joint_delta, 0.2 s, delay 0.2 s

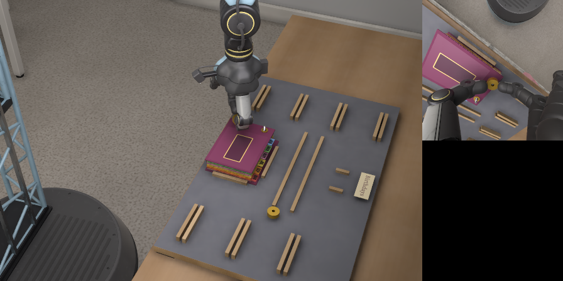R joints -9 69 1 107 -7 4 -101, 608 96 74, 0 0 -100, -47 88 0, 18, tips 0 -22 158, 30 122 159, 0 20 160, -30 123 159. Torso joints 852. Camera 867 -978 1002, -21 71 -67, 96 28 -1

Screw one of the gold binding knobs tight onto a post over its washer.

R488498484500804501672485t500500499i500489508m500496499r500491507 T498
